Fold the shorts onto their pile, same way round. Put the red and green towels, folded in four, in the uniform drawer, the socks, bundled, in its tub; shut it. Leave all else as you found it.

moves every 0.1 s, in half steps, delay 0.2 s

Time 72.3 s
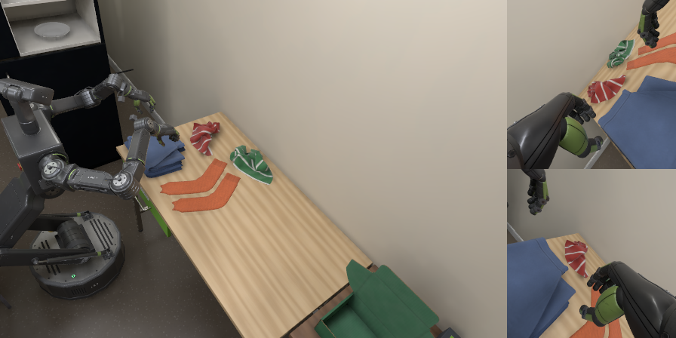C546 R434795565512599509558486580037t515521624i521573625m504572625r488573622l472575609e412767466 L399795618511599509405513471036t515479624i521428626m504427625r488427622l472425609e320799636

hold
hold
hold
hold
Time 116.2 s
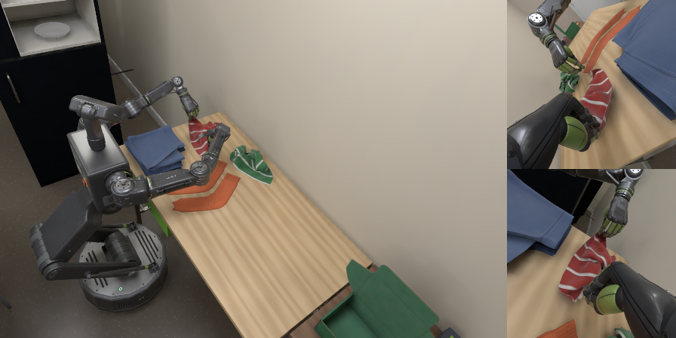C546 R485828601499600502461498592000t513544623i523550626m503550625r488551621l473553610e480784506 L452828653517598509438503578000t516463623i521454624m504456624r488453622l473451610e373807633

R497488492 L493490497
hold
hold
hold
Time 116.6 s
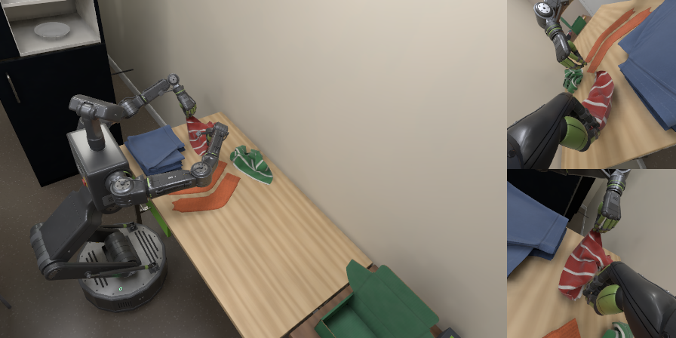C546 R484824599499600504467496594000t514545622i523551626m503550625r487551621l473553610e481781501 L449825652515598509432504573000t516463623i521453624m504456624r488453622l473451610e370808634

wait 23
Rm499501501
hold
hold
hold
Rm500499500
Rt501501500
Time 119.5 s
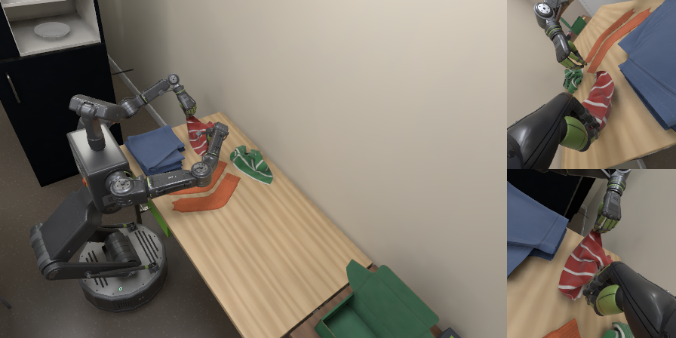C546 R484824599499600504466496594000t513544622i523551626m502551626r487551621l473553610e481781501 L449825652515598509432504573000t516463623i521453624m504456624r488453622l473451610e370808634

Rm501499499
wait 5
Ri499499500
hold
hold
hold
hold
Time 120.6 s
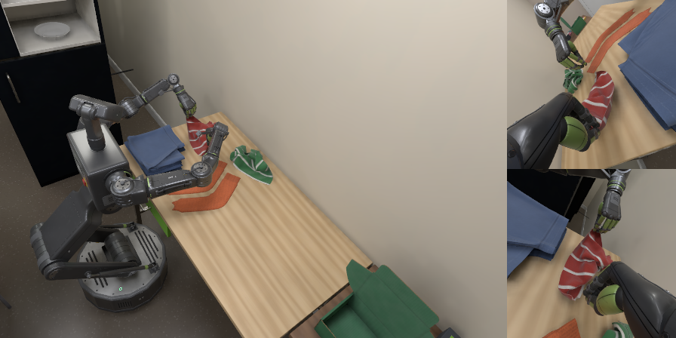C546 R484824599499600504466496594000t513544623i523551626m503551626r487551621l473553610e481781501 L449825652515598509432504573000t516463623i521453624m504456624r488453622l473451610e370808634

Ri500499500
hold
hold
hold
Rm500498499
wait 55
R498504499t501499500i501501500m500501500r500502500l499502500
R496512498498502499500t501491501i501508501m501508500r500509501l499508500
R495520497498504499500t500482501i502516501m500511500r500516501l499512500
R494524499498504499500t500480501i500515500m501517500r500512500l500512500
R493528501498504499500i499514500r500509499l499512500
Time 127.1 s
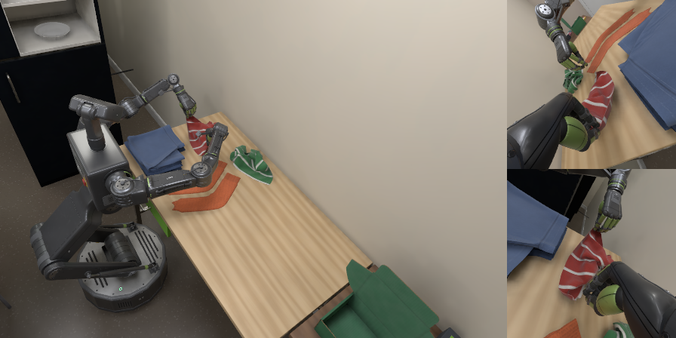C546 R484826599499600503467497594000t514543623i523552626m503552625r487554622l472555610e481782501 L449825652515598509432504573000t516463623i521453624m504456624r488453622l473451610e370808634

R491528500498504499500t501494500i498507499r500506499l501508500
R492528498498504499500
R494526499498504499500
R494520499500504500500t501501501i499499500
